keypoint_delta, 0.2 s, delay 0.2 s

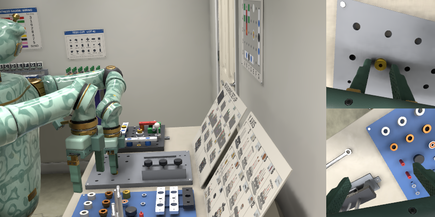R -211 432 946, 0 100 0, 30 0 95, 110. L -206 576 1328, 0 100 0, 2 0 100, 34. Base. Camera 599, -2 27 96, 100 6 0

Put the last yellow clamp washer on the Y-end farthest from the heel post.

R500500500 L500510501500500499500500499 B500500500
